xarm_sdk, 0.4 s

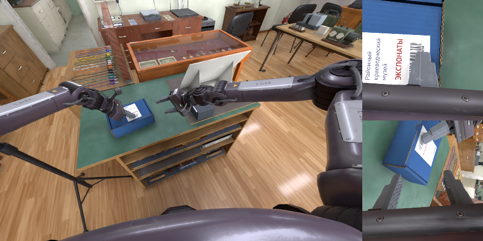R 592 22 174, 30 81 -50, 17 47 87, 60. L 625 191 91, 22 -54 -81, -93 -38 0, 0. Base. Camera 131 -8 625, 63 -8 -78, -12 -99 0
right.set_servo_cartesian([591.8, 21.5, 173.9, 119.8, 0.2, 159.7])
right.set_gripper_position(462)
left.set_servo_cartesian([625.4, 191.5, 90.5, 180.0, -36.0, -67.7])
left.set_gripper_position(0)
base.move(0.0, 0.0, 0.0)

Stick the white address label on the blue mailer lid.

right.set_servo_cartesian([593.6, 21.3, 172.7, 119.8, 0.1, 159.7])
left.set_servo_cartesian([627.6, 192.6, 104.0, 179.9, -36.1, -67.8])
left.set_gripper_position(2)
base.move(-0.1, 0.0, 0.0)
